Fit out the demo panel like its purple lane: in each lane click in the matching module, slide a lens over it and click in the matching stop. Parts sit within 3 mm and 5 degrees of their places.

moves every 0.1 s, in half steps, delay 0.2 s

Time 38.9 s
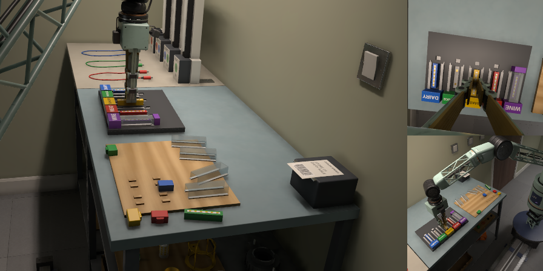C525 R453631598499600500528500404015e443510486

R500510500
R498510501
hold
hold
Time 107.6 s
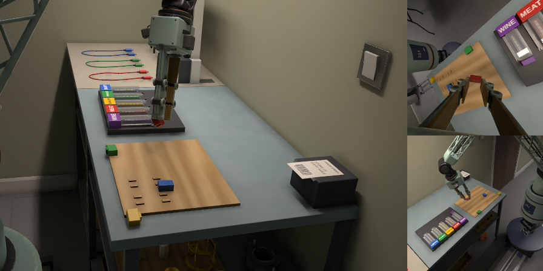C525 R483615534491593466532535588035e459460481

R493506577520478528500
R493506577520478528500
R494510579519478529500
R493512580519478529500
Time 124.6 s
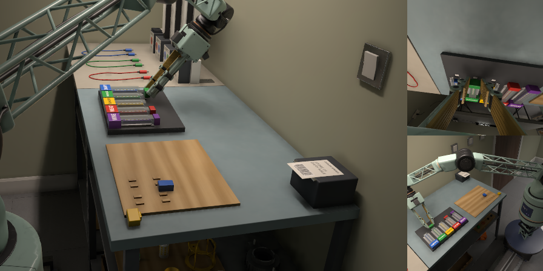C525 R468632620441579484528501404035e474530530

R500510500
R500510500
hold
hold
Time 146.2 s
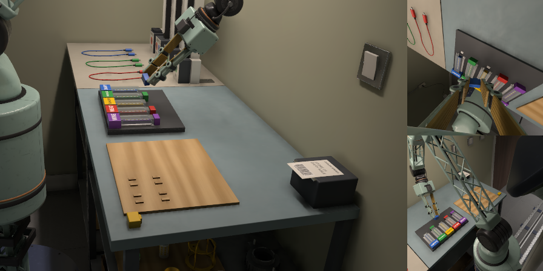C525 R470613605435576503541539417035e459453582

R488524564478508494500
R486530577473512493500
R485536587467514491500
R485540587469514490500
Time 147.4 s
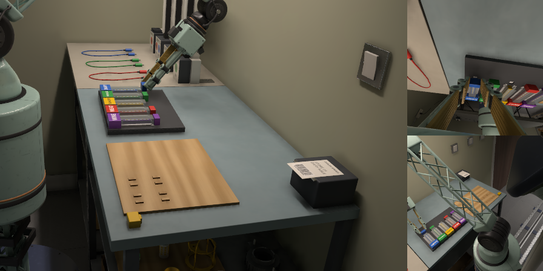C525 R464630637441579483528500404035e459466616

R500500500
R494508497
R490514494
R492514498
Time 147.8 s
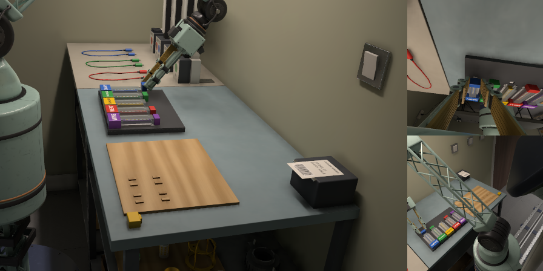C525 R464630637441579483528500404035e459465616

R497510499
R500510500
R500510500
hold
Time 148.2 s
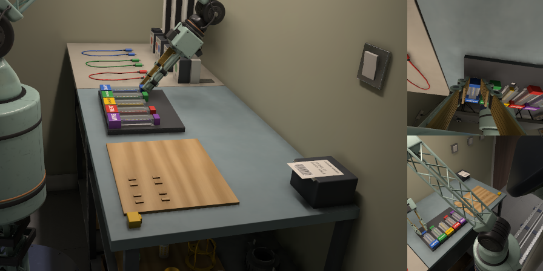C525 R463633636441579483528500404035e460467617

hold
R499502498502500496500
R499498498
hold
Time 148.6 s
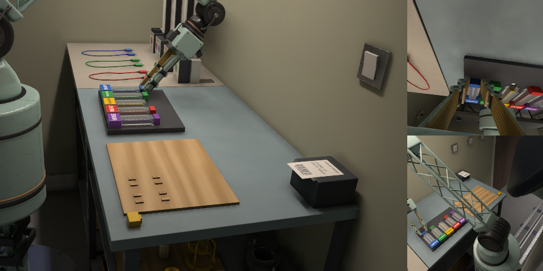C525 R463633636441579483528500404035e460467616

R500502500499498498500
R500504500
R500506500
hold
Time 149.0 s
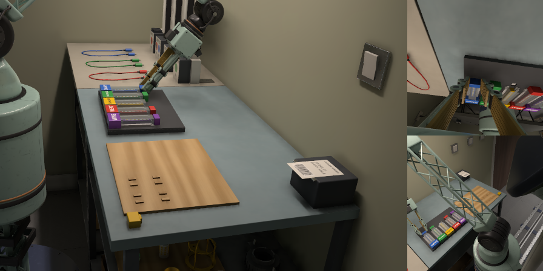C525 R463633636442580483528500404035e459466617

hold
R499504498502500496500
R499502498
hold
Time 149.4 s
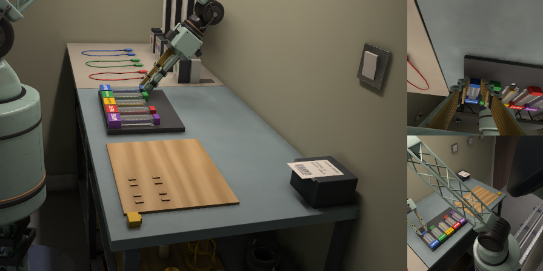C525 R463633636442579483528500404035e459466616

R501502497499500498500
R502502499499500498500
hold
R503502501
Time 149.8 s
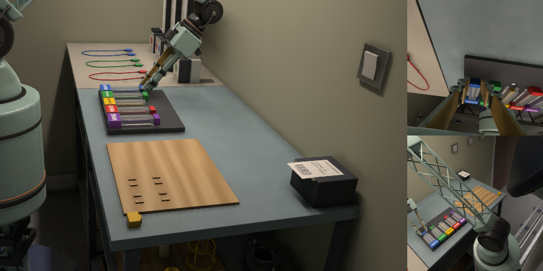C525 R463633636443580484528501404035e458465616

R504502502
R501502502
hold
R498502501
hold
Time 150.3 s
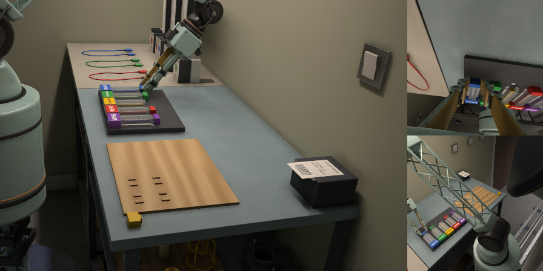C525 R463633636443580483528500404035e458465616

R499502498
hold
hold
R503504501
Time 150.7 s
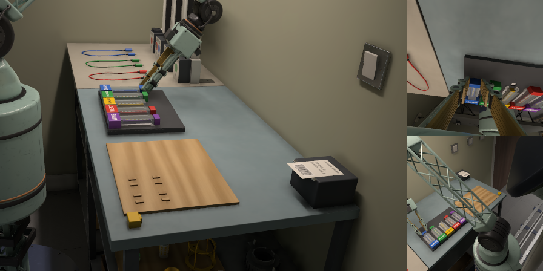C525 R463633636443581484528500404035e458465616

hold
R501506502
R500506500
hold
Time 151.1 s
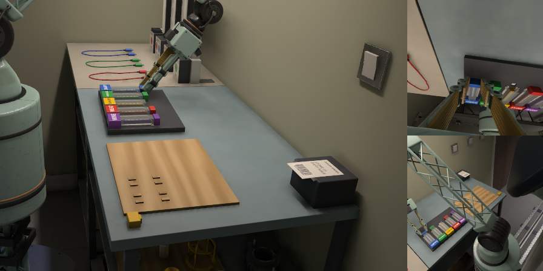C525 R463633636443580483528500404035e459465616

hold
R499504498
R496502498
R498502497501500497500
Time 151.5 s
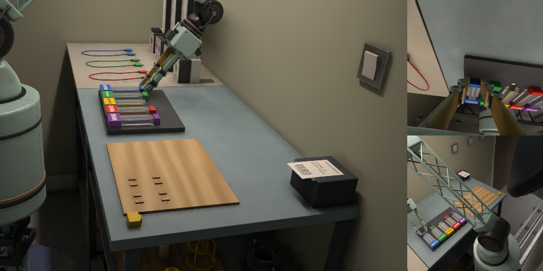C525 R463633636443580484528500404035e459465616

R500502496
R502502496
hold
R503502498
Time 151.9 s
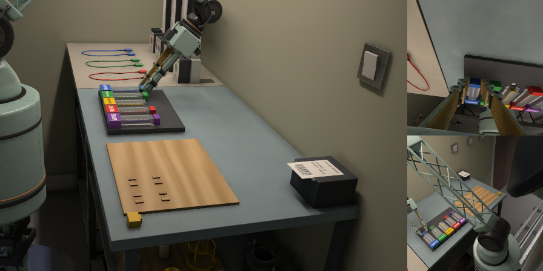C525 R463633636443581485527501404035e458464615

R504502500
hold
R505502501
R504502502
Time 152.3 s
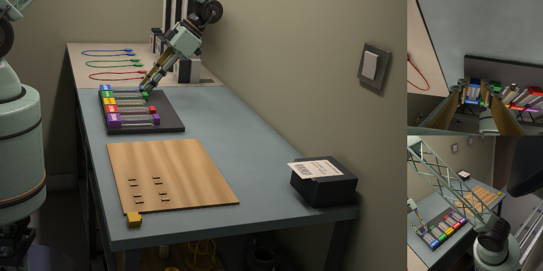C525 R463633636443580484527501404035e459465616

R502502503
R502502503
R500502504
R499502503
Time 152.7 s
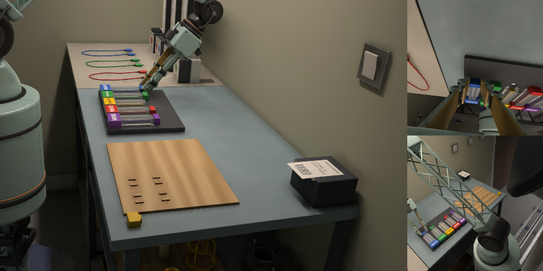C525 R463633636443580483528500404035e458465616

R498502501
R497502499
hold
R499502498
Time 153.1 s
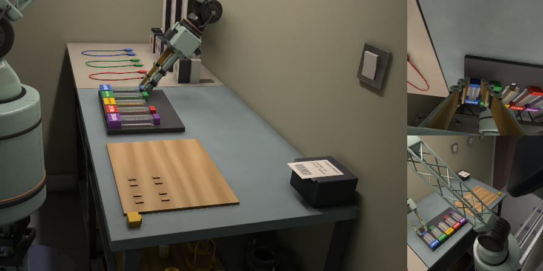C525 R462633636443581484528500404035e458465616

hold
R501504497
R502504499
R503506501
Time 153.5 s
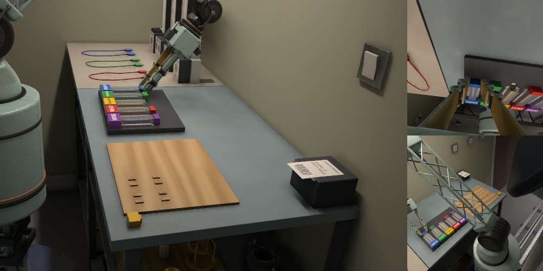C525 R462633636443581484528500404035e458464616

hold
hold
R501504497
R502502496
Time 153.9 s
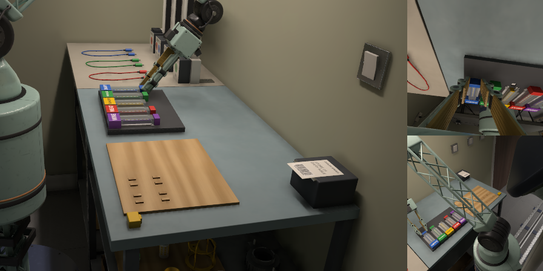C525 R463633636443580484528500404035e459465616

hold
R503502498
R504502500498498497500
R505502501
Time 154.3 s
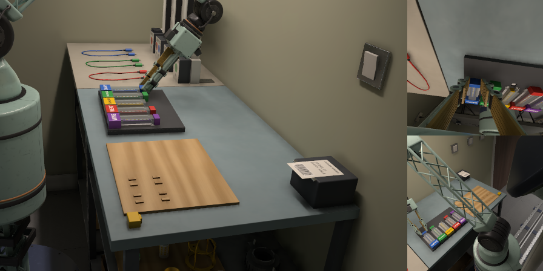C525 R463633636443581485527501404035e458465615

R504502502
R504502502501500497500
R502502503
R502502503
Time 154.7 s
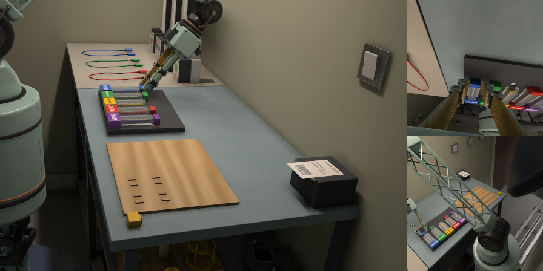C525 R463633636443581483528500404035e458465616

R500502504
R499502503
R498502501
R497502499
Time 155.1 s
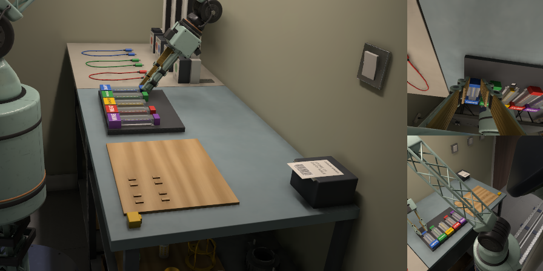C525 R463633636444581483528500404035e458465616

R499504498
R498504497
R500504496
hold
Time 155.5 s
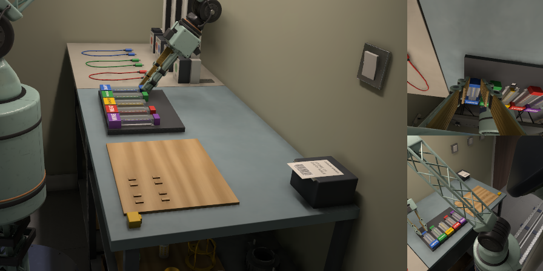C525 R462633636444581484528500404035e458464616

R502504496
R503504498
hold
R501504502
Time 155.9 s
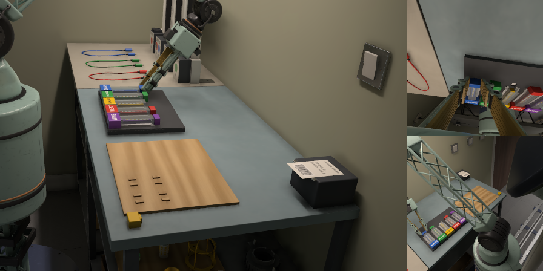C525 R463633636443581484528501404035e458464616

hold
R503506501
hold
hold
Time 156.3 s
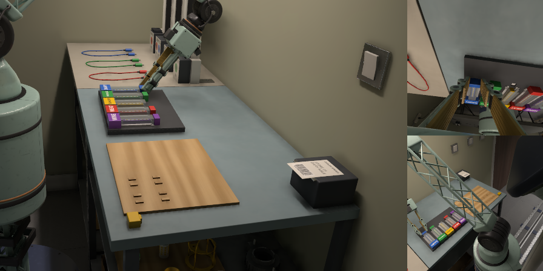C525 R463633636443581484528500404035e458465616

R497504499
R495502499
R496502498
R500502496
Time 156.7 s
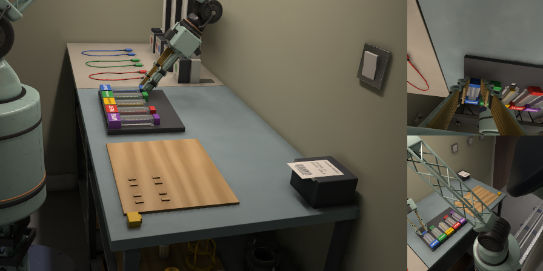C525 R462633636444581484528500404035e458464616

hold
R501504495
R504504495
hold
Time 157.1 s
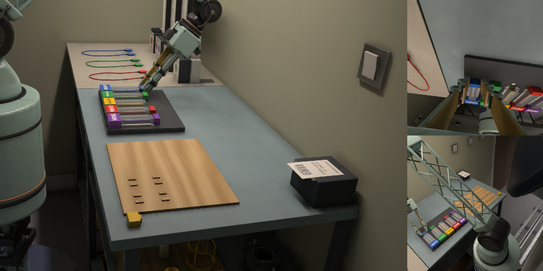C525 R462633636444581485527501404035e458464615

R505502497
R506502499
R507502501
hold
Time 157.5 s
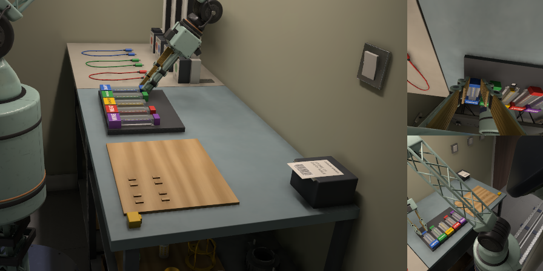C525 R463633636443581485527501404035e458465615

R506502503
hold
R505502504
R503502505
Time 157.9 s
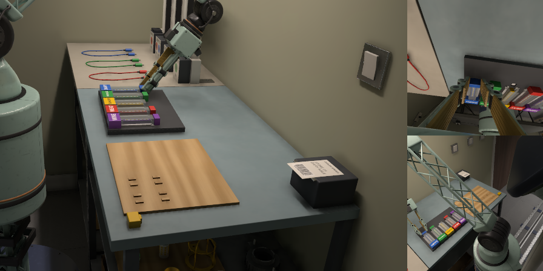C525 R463633636443580484528500404035e458465616

R501502506
R500502504
R499502503
hold
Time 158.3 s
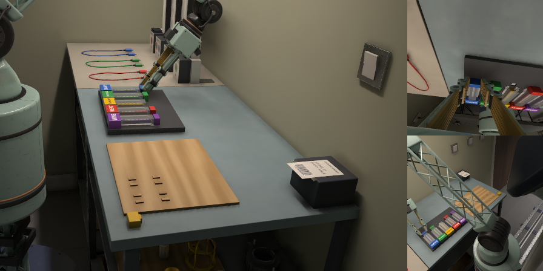C525 R463633636444581483528499404035e458465617

R497502502
R496502500
R496502498
hold
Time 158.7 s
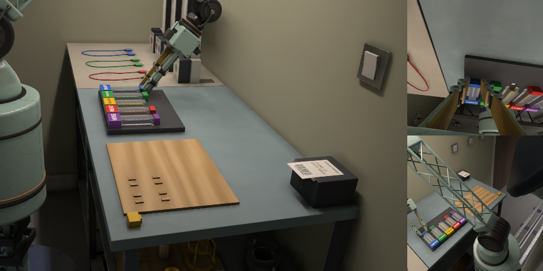C525 R462633636444581483528500404035e457464616

R501504497
R503504501
R503506501
hold
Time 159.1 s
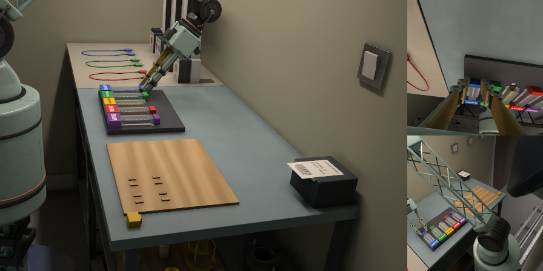C525 R463633636444581484528500404035e458464616

hold
R501512502
R503516501501500495500
R503522501
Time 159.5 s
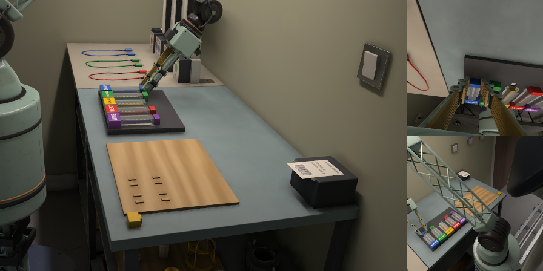C525 R463633636443581484528500404035e458465616

R500526500
R503526501
R502524499
R502510499
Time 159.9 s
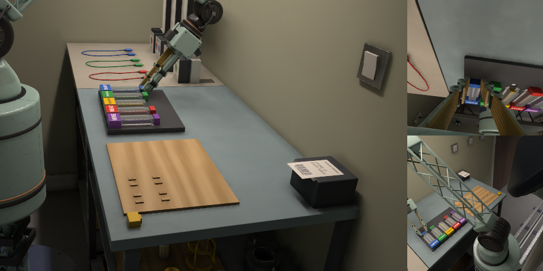C525 R463634636443580484528500404035e459466617

R502498499501500495500
R502494499
hold
R502498499
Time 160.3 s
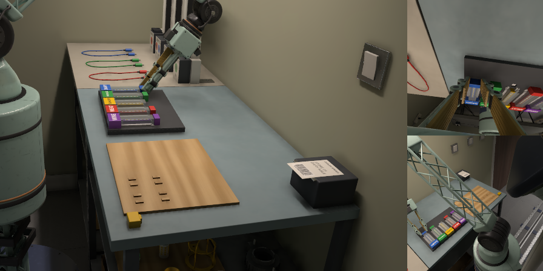C525 R463633636444582484528500404035e458464616

hold
R502500499
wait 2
R502500499498500501510
R502500499498500501506
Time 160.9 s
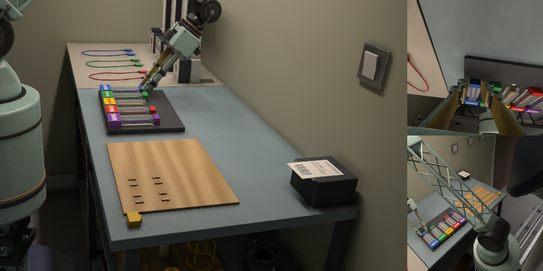C525 R463633636444582484528500404035e458464616

hold
hold
R500500500500500500507
hold
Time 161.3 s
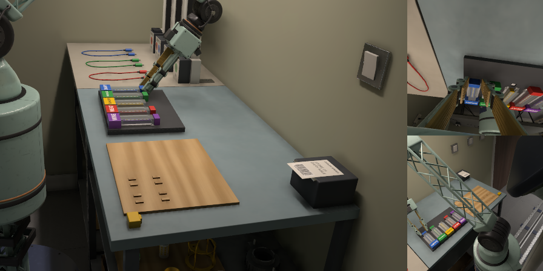C525 R463633636444581484528500404041e458465616

hold
hold
R499488498
R501468495
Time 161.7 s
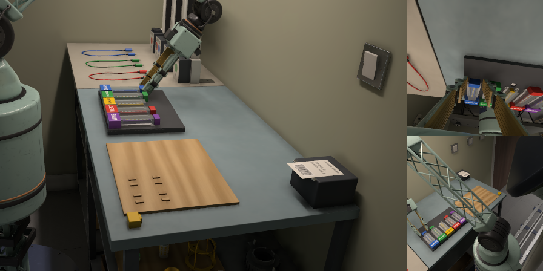C525 R463633636444581484528500404048e458465616

R502446478503500501508
R505432456505500501500
R506432430511502503500
R508442413517504506500
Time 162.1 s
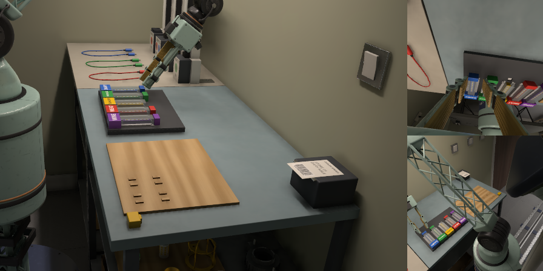C525 R463623631444582485528502404050e453457609

R509454403522506506500
R509464398525506507500
R507472399525506504500
R509480403524506502500
